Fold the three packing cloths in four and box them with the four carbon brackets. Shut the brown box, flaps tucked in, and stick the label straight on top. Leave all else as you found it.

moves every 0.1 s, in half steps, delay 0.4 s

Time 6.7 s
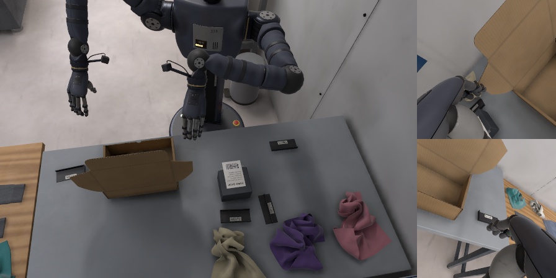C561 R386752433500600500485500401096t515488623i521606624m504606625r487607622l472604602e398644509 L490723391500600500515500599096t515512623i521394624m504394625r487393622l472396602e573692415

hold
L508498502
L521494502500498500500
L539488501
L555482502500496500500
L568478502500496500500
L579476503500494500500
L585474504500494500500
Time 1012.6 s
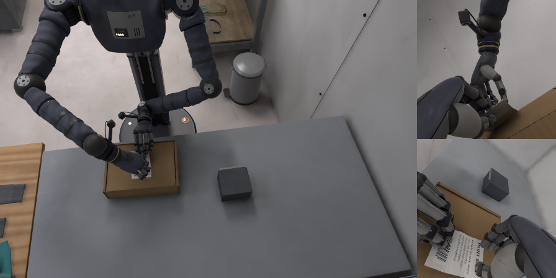C561 R440766366500600500599500489023t515528624i521566625m504566625r487566621l472569609e354704413 L439770385508542410498591542000t516459624i521447625m504449625r488453621l473450610e509743447

L500500500t500494498
R500500500
R503506499 L502500501499502497500
R503512499 L502500501500504496500m500502499
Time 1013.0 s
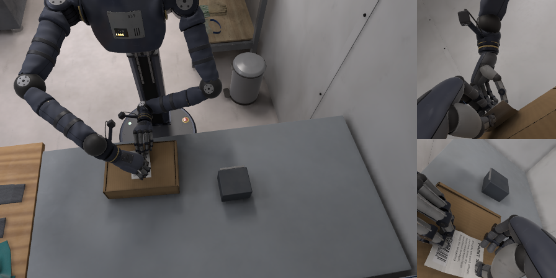C561 R440766366500600500599500489023t515528624i521566625m504566625r487566621l472569609e354704413 L439770385508542410498591542000t516459624i521448625m504449625r488452621l473450610e509743447

R503516499 L502500501501504494500
R504516497 L502500501501504494500
R504516497 L500500500501504494500
R503514499
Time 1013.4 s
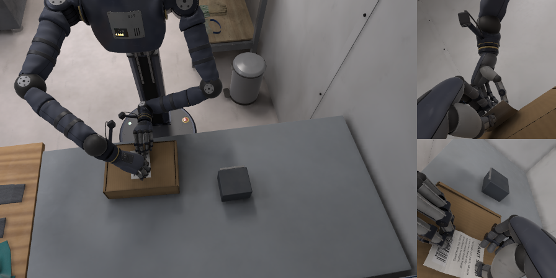C561 R440767366500600500599500489023t515528624i521566625m504566625r487566621l472569609e354705413 L439770385508542409499591542000t516459624i521447625m504449625r488452621l473450610e509742447

L500500500501502498500
R500502500
R500500500
hold
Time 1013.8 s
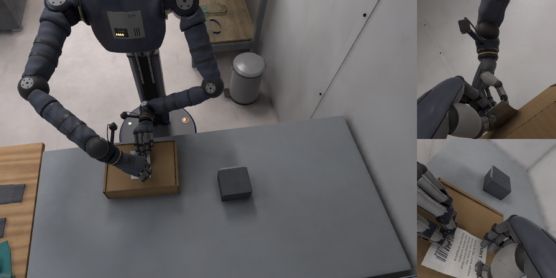C561 R441771365500600500599500489023t515528624i521566625m504566625r487566621l472569609e356707413 L439770385507542409504591542000t516459624i521447625m504449625r488452621l473450610e511741447

hold
R500504500
R500506500
R500508500
R502508501
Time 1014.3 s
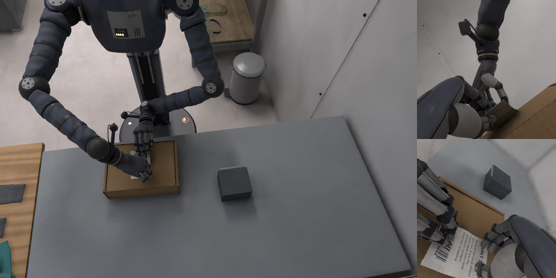C561 R441771365500600500599500489023t515528624i521566625m504566625r487566621l472569609e356707413 L439770385506542410505590543000t516459624i521447625m504449625r488452621l473450610e512741447

R501510503
R499510502
R500510500
R500510500
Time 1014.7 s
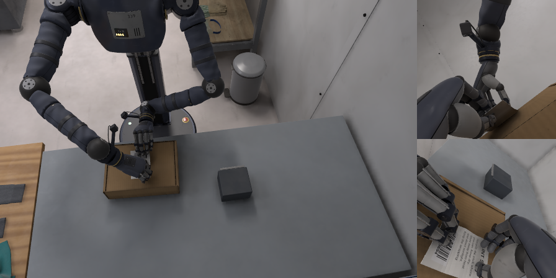C561 R441773365500600500599500489023t515528624i521566625m504566625r487566621l472569609e357708414 L439770385506542410505590542000t516459624i521447625m504449625r488452621l473450610e512741447

R498514499t500501500
R497518501 Lt499494498
R500500500t500501500 L501500498
hold
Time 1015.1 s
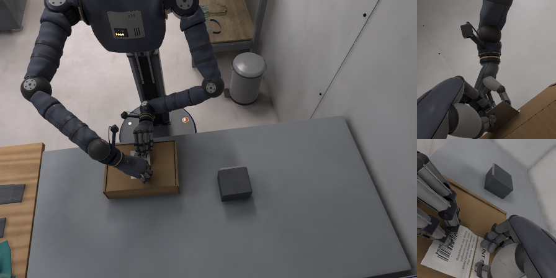C561 R441774365500600500599500489024t515527624i521566625m504565625r487566621l472569609e357709414 L439770385506542410505590542000t516459624i521448625m504448625r488452621l473450610e512741447

hold
hold
hold
hold
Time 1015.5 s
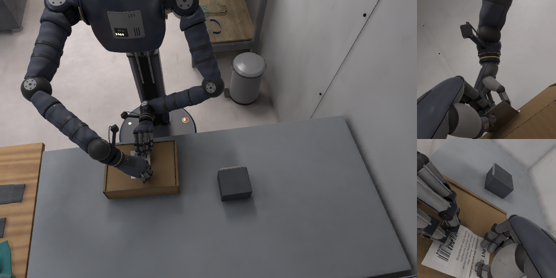C561 R441774365500600500599500489023t515528624i521566625m504566625r487566621l472569609e357709414 L439770385506542410505590542000t516459624i521447625m504448625r488452621l473450610e511741447

R498502499
R497504501
R499508502
R499510502m501501500
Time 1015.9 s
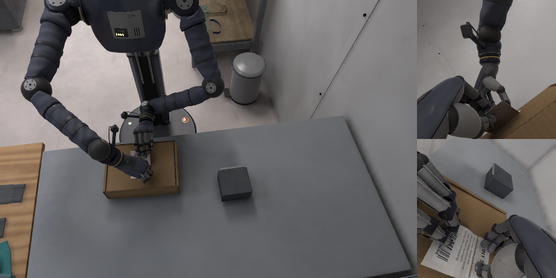C561 R441774365500600500599500489023t515528624i521566625m504566625r487566621l472569609e357709414 L439770385506542410505590542000t516459624i521448625m504448625r488452621l473450610e512741447

hold
hold
R500510500
hold
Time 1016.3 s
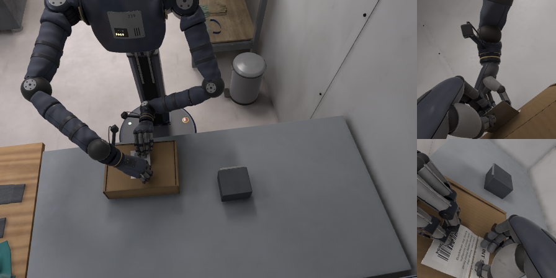C561 R441774365501600500599499489023t515528624i521566625m504566625r487566621l472569609e357709414 L439770385506542410505590542000t516459624i521448625m504448625r488452621l473450610e512741447

Rt500502500
Rt501506499i500498500m499499500
Rt501507499
hold
Rt500504499m500499500
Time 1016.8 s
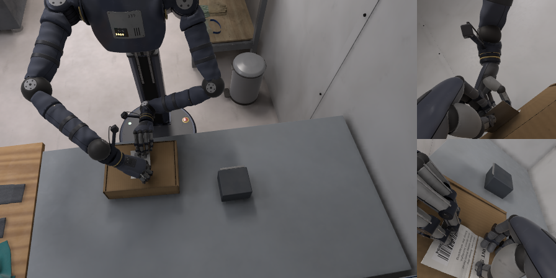C561 R441774365500600500599500489023t515528624i521566625m505566625r487566621l472569609e357709414 L439770385506542410505590542000t516459624i521448625m504448625r488452621l473450610e512741447

Rt499500500
R497508501t500498500
Rt500497501m500501501
Rt500496501i500501501
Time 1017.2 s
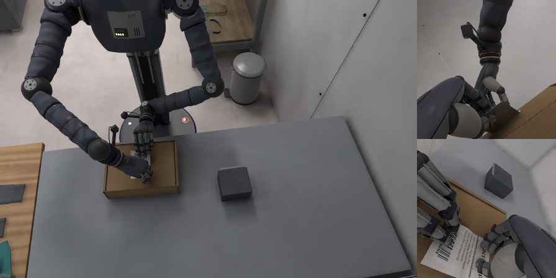C561 R441774365500600500599500489016t516534623i521564625m504564624r487566621l472569609e357709414 L439770385506542410505590542000t516459624i521448625m504448625r488452621l473450610e512741447

Lt499496499i500504499m500502499
Lt500498500i500501500m500501500
Lt500501500i500499500m500499500r500499500l500499500
Rt499497500 Lt500502500i500498500m500498500r500498500l500498500
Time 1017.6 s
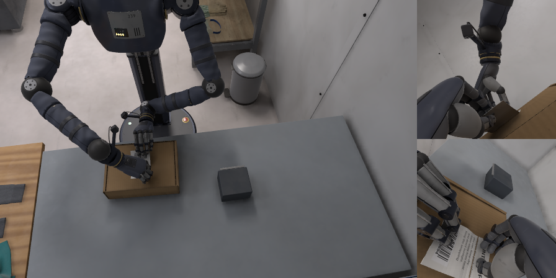C561 R441774365501600500599499489016t516533623i521564625m504564625r487566621l472569609e357710414 L439770385506542410505590542000t516459624i521448625m504448625r488452621l473450610e512741447

Ri500502500 Lt500503500i500497500m500496500r500496500l500496500
Lt500505500i500495500m500495500r500495500l500495500
Lt500507500i500494500m500493500r500493500l500489500
Rm500501500 Lt499507500r500492500l500491500
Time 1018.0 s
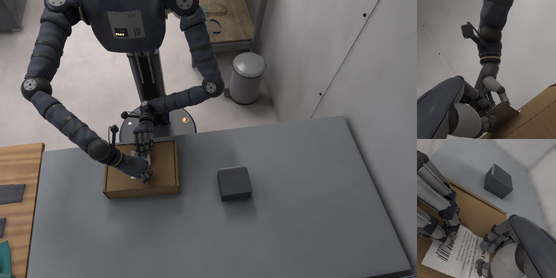C561 R441774365501600500599499489017t516531624i521564625m504564625r487566621l472569609e357709414 L439770385506542410505590542000t516460625i521447626m504448626r488452621l473450610e512741447

Lt499506500r500492500l500493500
Rt500500501i500501500
Rt500501500
Rt500501500i500499500 L500498500t498501500
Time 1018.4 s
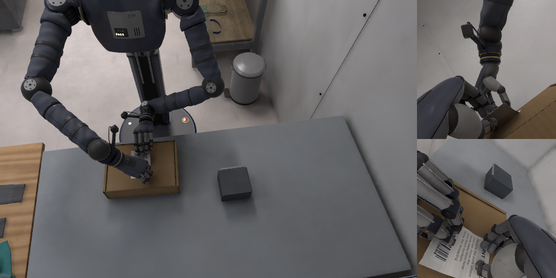C561 R441774365501600500599499489019t515530623i521564625m504564625r487566621l472569609e357710414 L439770385506542410505590542008t516465624i521442625m504443625r488447621l473444610e512741447

Ri500499500 L500496500
L500496500t498499500
L502496501
Rt500499500 L501496503t499498499
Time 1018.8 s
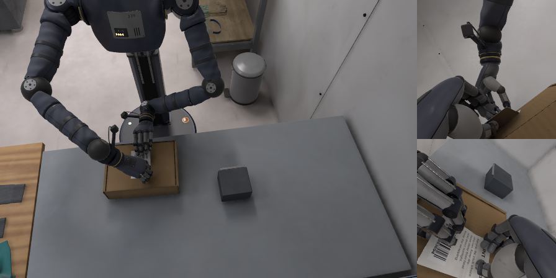C561 R441774365501600500599499489019t515531624i521565625m504565625r487566621l472569609e357709414 L439770385506542410505590542016t516470624i521440625m504439626r488439621l473437610e512741447

L501496507t499498499
Ri500500501 L499496511t499497499
Rt500501500 L498496517
Ri500501500 L498494521t499496500
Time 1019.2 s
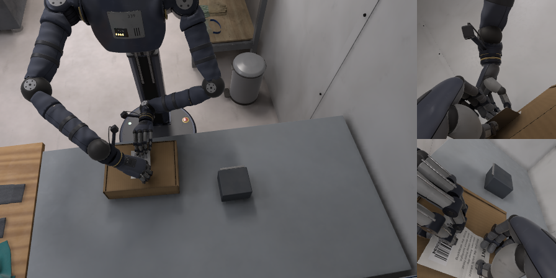C561 R441774365501600500599499489019t515531624i521564625m504565625r487566621l472569609e357709414 L439769385506542410505590542016t515470625i521440625m504439626r488439621l473437610e512741447

L498492523
Rt499499500 L498492526t500496499
Rt499500501m500499501r500493500l500493500 L499492529t501497500
L501494525t501500500
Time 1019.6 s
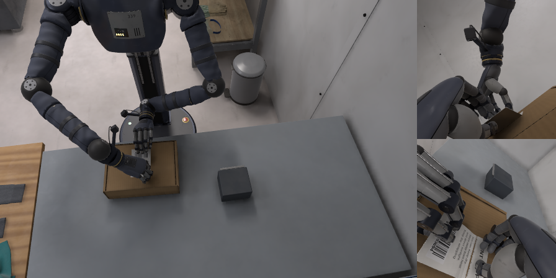C561 R441774365501600500599499489018t516531623i521562625m504565625r487566621l472569609e357709414 L439769387507542409505590542016t514470624i521440625m504439626r488439621l473437610e512741447

L500494522e502498501
L500496513
R498510499
Rt499499500
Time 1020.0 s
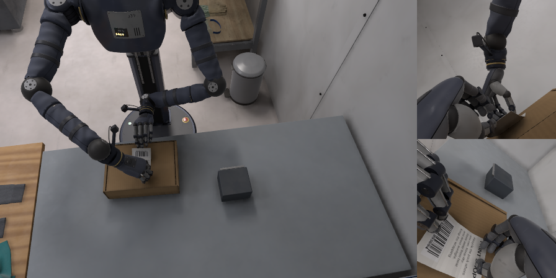C561 R441774365501600500599499489017t516532624i521563625m504565625r487563622l472565609e357710414 L439767393506542410505590542012t514466624i521440625m504439626r488439621l473437610e513742449

hold
Ri500501501
R498508499
L499500497
L497500496
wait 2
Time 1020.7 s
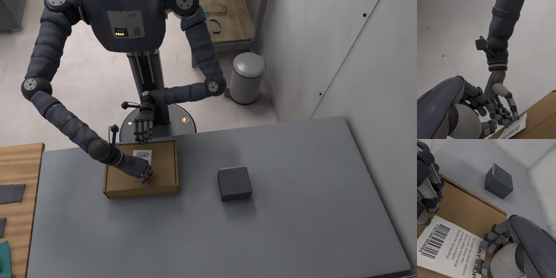C561 R442774365500600500599499489018t516531624i521564625m504564625r487559621l472562609e357709414 L439766395506542409505590542013t515467624i521440625m504439626r488439621l473437610e514741449

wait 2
R496508498499498502500
R496508498499496502500
R498506499502496501500
R498506499502496501500t499497500i500501500m500502500r500507500l500507500
R498506499499496502500
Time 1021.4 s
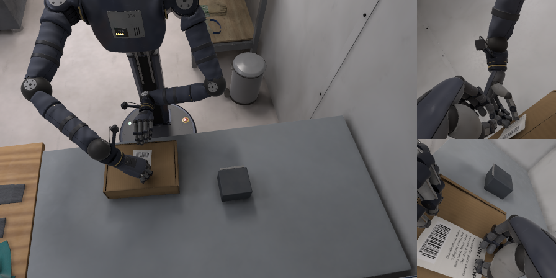C561 R442774365501600500599499489017t516531624i521564625m504564625r487559621l472562609e357709414 L439766395506542410505590542013t515467624i521440625m504439626r488439621l473437610e514741449

R497506501499496502500l500505500
R497506501499496502500
R498508499500496500500
R498508499500496500500
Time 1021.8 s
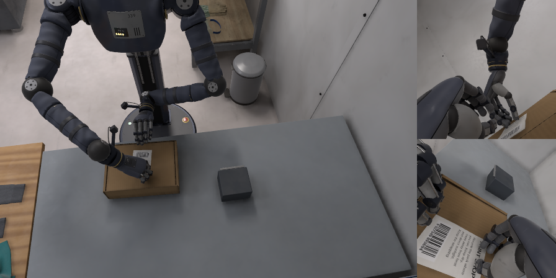C561 R441774365501600500600499491018t516531624i521564625m504564625r487560621l472563609e358710414 L439766395506542410505590542013t515467624i521440625m504439626r488439621l473437610e514741449

R498508499501496503500
hold
hold
R497508501500500500500
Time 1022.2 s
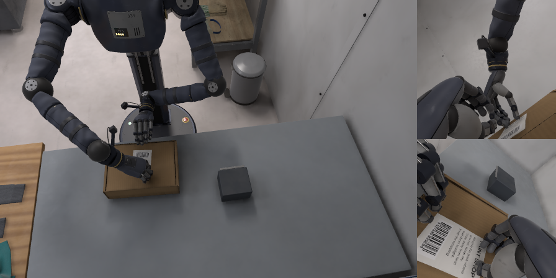C561 R441774365501600500600499494021t516529624i521565625m504565625r487566621l472568609e358710414 L439766395506542410505590542013t515467624i521440625m504439626r488439621l473437610e514741449

hold
hold
R499504502 L505498504t500507500i500493500m500493500r500493500l500493500
R499502502 L509496509t500516500i500484500m500484500r500490500l500487500
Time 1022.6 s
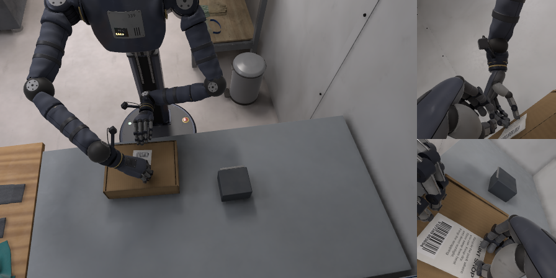C561 R441774365500600500600500495021t516529624i521565625m504565625r487566621l472568609e359710414 L439766395506542410505590542013t515467624i521440625m504439626r488439621l473437610e514741449

R499496502 L512492517t500523500i500477500m500479500r500477500l499479500
R499490502 L517488524t500526500i500474500m500476500r500480501l499479499e523504518
R505486504 L522484528t501524500i500474500m500474500r500473501l500479496e532510531
R511484510 L528484529t501522499i500480499m500477500r500475500l501484495
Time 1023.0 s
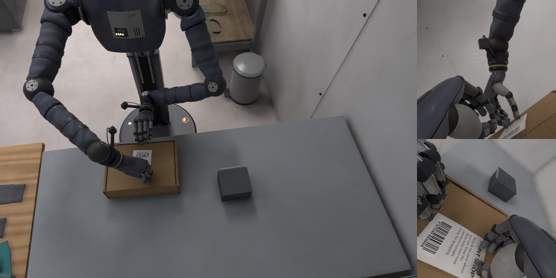C561 R441774365501600500600499495021t516529624i521565625m504566625r487566621l472568609e359710414 L439766395506542410505590542015t515468624i521438625m504438626r488437621l473436610e514741449

R516490517500498496500 L533486527t500515498m500484499l501488495
R520494519500496491500 L534488526t500508498i500495498l500492496
R521498521501498489500 L535490524
R523496522501498489500 L535490524e538492527
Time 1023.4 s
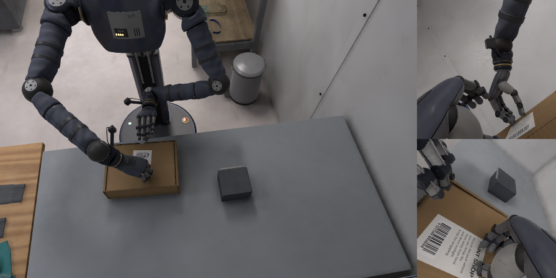C561 R441772365500600500600500495022t515529624i521565625m504566626r487566621l472568609e358709414 L443763400506542410505590543074t515497625i521407626m504409626r488411623l472409609e519742452

R523496525503498490500 L537488525e538496536
R525496526502498492500 L537488525e537494534
R525498530502498492500 L537490525
R523500531501498494500 L536490522
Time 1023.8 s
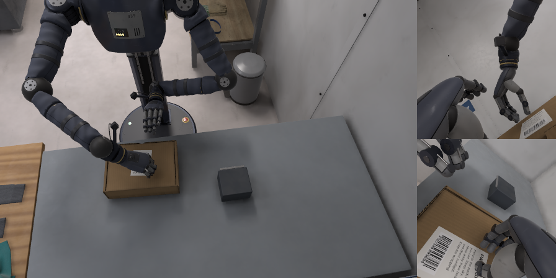C561 R446771369505600500600495497022t515529624i521565625m504566626r487566621l472568609e357710414 L450760405506542410505590543096t515512623i521395624m504394625r488393622l472397603e526740457

R519502534500498496500 L537490520
R516502539 L537492520
R517504542e494492499 L537494520
R516504539 L536494518
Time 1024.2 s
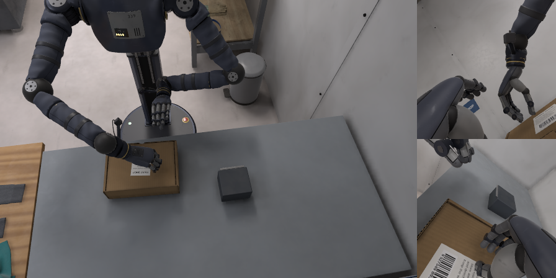C561 R450770374511599501599489498022t515529624i521565625m504566626r487566621l472568609e357712415 L457758410506542410505590543096t515512623i521395624m504393625r488393622l472396602e534739464

R512508530 L535494515
R506510519 L532496511
R503510508 L525498508
R501508503 L515498505e512486503
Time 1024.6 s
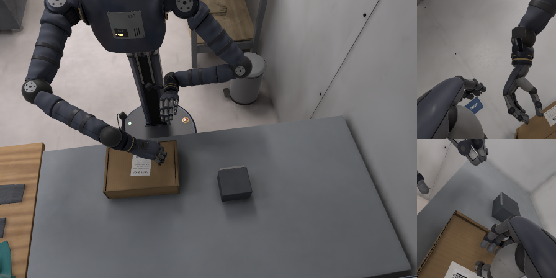C561 R455770383513599501599487499022t515529624i521565625m504566626r487566621l472568609e356712415 L466756415506542410505590543096t515512623i521395624m504393625r488393622l472396602e541734469

R500506500 L508498502
hold
hold
hold
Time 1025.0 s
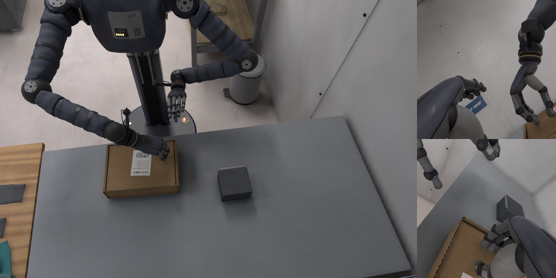C561 R457772387513599501599487499022t515529624i521565625m504566626r487566621l472568609e355713415 L472755417506542410505590543096t515512623i521395624m504393625r488393622l472396602e547730474

hold
hold
L499500502
hold
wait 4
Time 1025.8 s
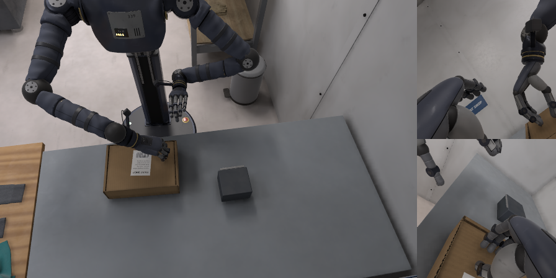C561 R457773387513599502599487499022t515529624i521565625m504566626r487566621l472568609e356713415 L473755418506542410505590542096t515512623i521395624m504393625r488393622l472396602e548729473

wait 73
R497500501
R496502503
R496502503
R496502503
R496500500
R496502500
R497502501
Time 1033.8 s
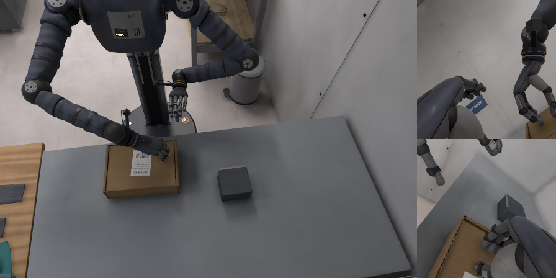C561 R457773388513599501599487499022t515529624i521565625m504566626r487566621l472568609e355713415 L473755418506542410505590542096t515512623i521395624m504393625r488393622l472396602e548729473

R499504502
R499504502
R499506502t500499501
hold
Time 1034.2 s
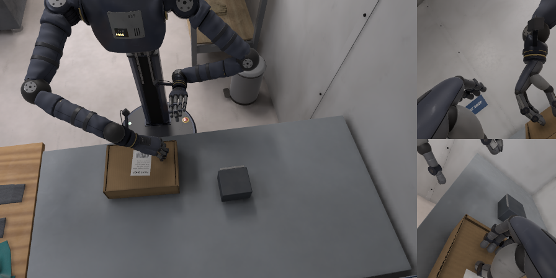C561 R456774388513599502599487499022t515529624i521565625m504566626r487566621l472568609e354713416 L473755418506542410505590542096t515512623i521395624m504393625r488393622l472396602e548729473

R500508500t500498501
R500500500
Rt500497500
hold
R500502500
hold
Rt499498501
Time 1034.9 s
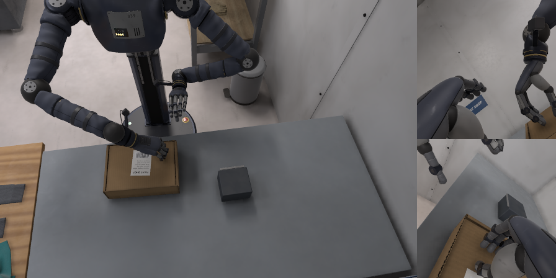C561 R456774388513599501599487499022t515529625i521565625m504566626r487566621l472568609e354713416 L473755418506542410505590542096t515512623i521395624m504393625r488393622l472396602e548729473

hold
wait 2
R500502500t499498500
hold
hold
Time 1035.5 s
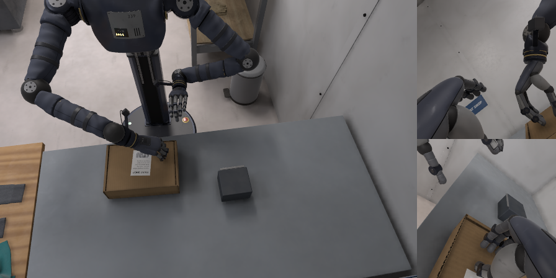C561 R456774388513599502599487499023t515528624i521565625m504566626r487566621l472568609e354714416 L473755418506542410505590542096t515512623i521395624m504393625r488393622l472396602e548729473

hold
hold
hold
hold
hold
hold
hold
hold
hold
hold
hold
hold
Rt499499500
hold
hold
hold
hold
hold
hold
hold
hold
hold
hold
hold
hold
hold
hold
hold
hold
hold
Rt499499501
hold
hold
hold
hold
Rt499498500
hold
hold
Rt499498500
hold
hold
Rt499498500
hold
hold
hold
Rt499499500
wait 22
Rt499499501
R498502499
R496502500
R496502500
hold
R496502498t499497500
R496502500t499496500
R496502500
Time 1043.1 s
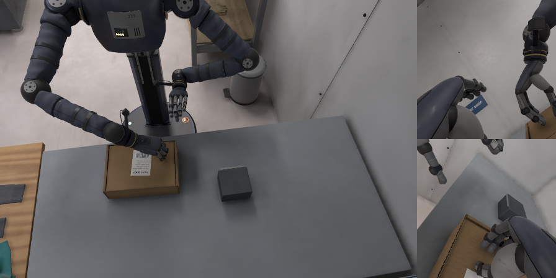C561 R455774388513599501599487499022t515529625i521565625m504566626r487566621l472568609e354713416 L473755418506542410505590542096t515512623i521395624m504393625r488393622l472396602e548729473

R496500500
Rt500496501
R496500498
R496502498
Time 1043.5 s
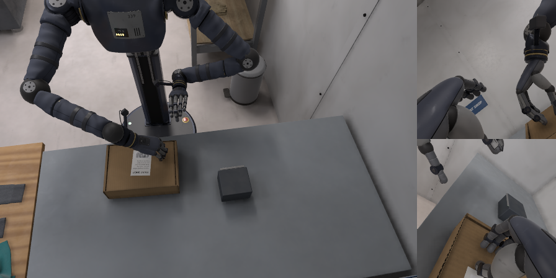C561 R455774388513599501599487499022t515529624i521565625m504566626r487566621l472568609e354714416 L473755418506542410505590542096t515512623i521395624m504393625r488393622l472396602e548729473

R494502499t500497500
Rt500496500
hold
hold
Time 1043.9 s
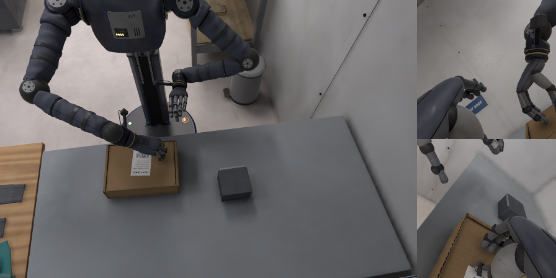C561 R454774388513599501599487499022t515528624i521565625m504566626r487566621l472568609e353714416 L473755418506542410505590542096t515512623i521395624m504393625r488393622l472396602e548729473

Rt500495501
hold
hold
Rt500495501
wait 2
Rt499495501
